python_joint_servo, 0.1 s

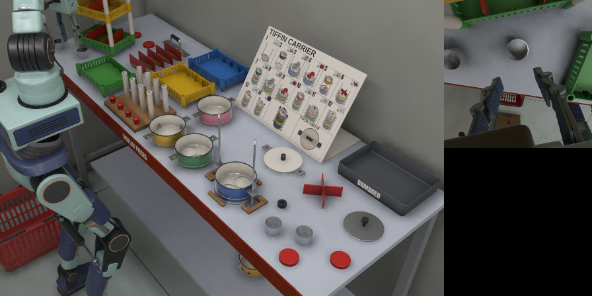R joints -57 41 0 90 0 49 33, 326 465 101, 0 1 -100, 42 -91 0, 58. Torso joints 406. Base. Camera -351 -1339 1011, 49 61 -63, 78 -63 0
arm.servo_j([-1.003, 0.710, -0.001, 1.566, 0.004, 0.860, 0.571])
arm.gripper.move(0.058)
torso.move(0.406)
base.move(0.000, 0.000, 0.000)

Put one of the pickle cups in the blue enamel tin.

arm.servo_j([-0.981, 0.735, -0.001, 1.516, 0.004, 0.886, 0.549])
